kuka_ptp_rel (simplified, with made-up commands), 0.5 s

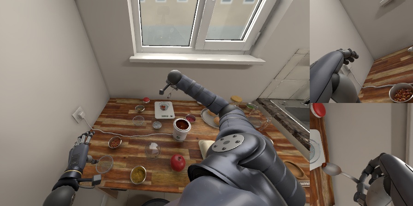R joints 30 62 -17 105 21 -87 9, 536 -545 276, -7 -63 -77, 99 -13 2, 0, tips 18 36 106, 19 54 108, 7 45 65, -10 42 58, -22 41 53. L joints 0 20 -28 124 2 -37 24, 497 44 173, 54 -37 -76, -73 24 -64, 96, tips 15 23 117, 21 -117 117, 4 -117 118, -13 -118 115, -27 -112 97. Torso joints 822. Base. Head -37 41. Camera 118 -51 682, 60 -45 -66, -60 -80 0

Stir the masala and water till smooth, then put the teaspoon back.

R: PTP_REL {A1 -29.47, A2 15.16, A3 25.32, A4 13.43, A5 17.40, A6 11.45, A7 -1.07}
R: SET_middle({middle_x 0.0, middle_y -1.0, middle_z 1.1})
R: SET_ring({ring_x 0.2, ring_y -1.2, ring_z 2.4})
R: SET_little({little_x 0.9, little_y 0.0, little_z 1.1})
L: PTP_REL {A1 0.16, A2 -0.04, A3 -0.03, A4 -0.08, A5 0.06, A6 -0.11, A7 0.00}
